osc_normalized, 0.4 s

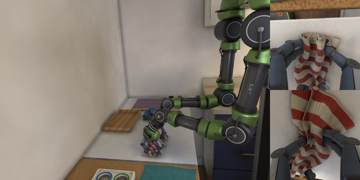R 490 -111 19, 0 0 -100, -91 -41 0, 33, tips 0 -25 145, 12 25 146, -12 25 146. L 504 21 17, 2 0 -100, 99 -14 2, 45, tips 0 29 145, 12 -34 146, -12 -33 146. Base. Camera 355 928 644, 22 -94 -27, -97 -21 -9

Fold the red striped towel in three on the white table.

[0.016, -0.005, 0.002, 0.000, 0.000, 0.000, 0.48, 0.000, 0.000, 0.000, 0.000, 0.000, 0.000, 0.000, 0.000, 0.000, 0.009, -0.016, 0.002, 0.000, 0.000, 0.000, 0.29, 0.000, 0.000, 0.000, 0.000, 0.000, 0.000, 0.000, 0.000, 0.000, 0.000, 0.000, 0.000]
